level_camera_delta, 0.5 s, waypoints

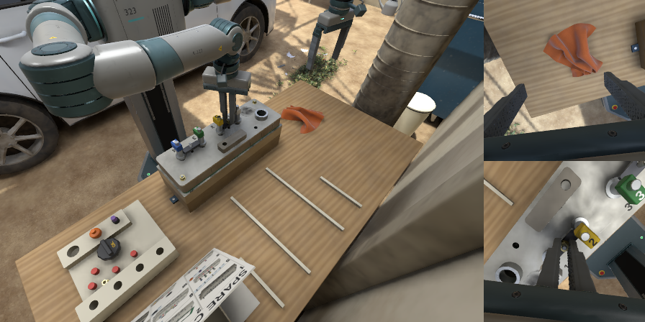R -36 507 567, 0 100 0, -97 0 23, 12. L 315 443 829, 0 100 0, -83 0 -56, 128. Base. Camera 1482, 1 79 61, 100 -1 0

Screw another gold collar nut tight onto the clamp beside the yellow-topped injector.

R500499500500500500515 L500500500 B500500500
